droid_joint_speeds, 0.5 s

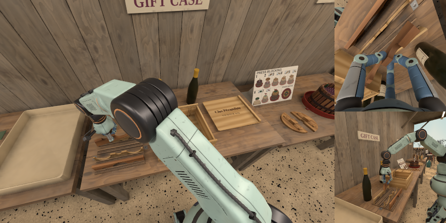R joints -44 47 73 -6 56 27, 452 425 960, 3 -1 -100, 94 34 3, 6, tips 0 -18 146, 2 5 144, -8 5 143. Torso joints 314. Base. Camera 46 196 1563, 65 -12 -75, -18 -98 0

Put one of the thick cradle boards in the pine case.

[0.17, -0.47, 0.56, -0.05, -0.12, -0.84, 0.89, 0.000, 0.000, 0.000, 0.000, 0.000, 0.000, 0.000, 0.000, 0.000, 0.000, 0.000, 0.000, 0.000]
